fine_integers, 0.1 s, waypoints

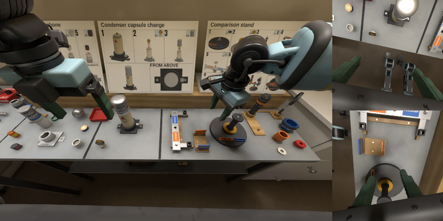R 494 -187 146, 1 0 -100, 94 33 1, 52. L 383 200 261, 0 0 -100, 0 -100 0, 110. Base. Head 1 49. Camera 218 2 465, 66 1 -75, 2 -100 0
49389,-18743,14605,18134,25604,67,5192,38311,19972,26146,31382,-10,-15,11000,0,0,0,185,8510

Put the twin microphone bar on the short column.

49303,-11121,11139,9401,29972,99,5191,38310,19944,26149,31377,-12,-13,11000,23,5,4,209,8498
